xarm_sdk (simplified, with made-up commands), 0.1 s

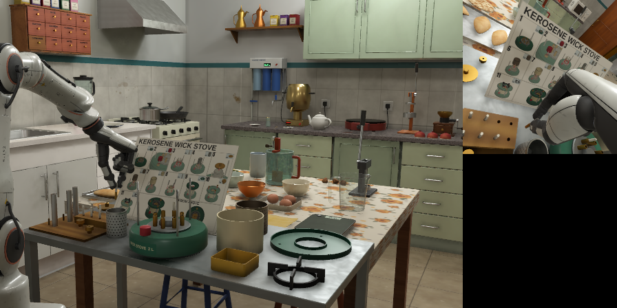R 634 -85 153, 1 0 -100, 72 -70 1, 0, tips 22 56 176, 24 78 178, 9 63 93, -14 58 83, -30 58 75. Base. Camera -844 -562 483, 99 8 -15, 8 -100 1
arm.set_servo_cartesian([633.5, -84.8, 152.8, 179.5, -0.5, 45.7])
arm.set_gripper_position(0)
arm.move_thumb(21.6, 56.1, 176.3)
arm.move_index(24.0, 78.3, 178.3)
arm.move_middle(8.9, 62.5, 93.3)
arm.move_ring(-13.8, 58.4, 82.9)
arm.move_little(-30.3, 58.2, 74.9)
base.move(0.0, 0.0, 0.0)

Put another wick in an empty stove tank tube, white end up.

arm.set_servo_cartesian([604.4, -111.6, 178.2, 179.1, -0.8, 54.2])
arm.move_thumb(23.5, 72.9, 170.6)
arm.move_index(26.3, 61.5, 172.1)
arm.move_middle(8.9, 63.6, 89.3)
arm.move_ring(-14.7, 59.2, 80.2)
arm.move_little(-30.2, 58.9, 72.9)
base.move(0.0, 0.1, 0.0)
